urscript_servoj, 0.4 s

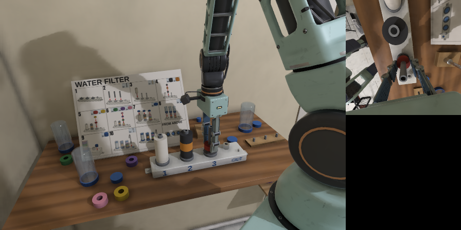R joints 2 25 -25 127 20 31 -107, 373 -151 937, -1 0 -100, 91 -41 0, 40. Torso joints 414. Base. Camera 0 335 1367, 67 -58 -47, -68 -74 -5
servoj([0.0299, 0.4434, -0.4308, 2.2210, 0.3433, 0.5436, -1.8653])
rq_move(181)
set_torso([0.414])
set_base([0.000, 0.000, 0.0000])

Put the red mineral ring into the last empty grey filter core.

servoj([0.0579, 0.4750, -0.4004, 2.2273, 0.3721, 0.5003, -1.8914])
rq_move(197)
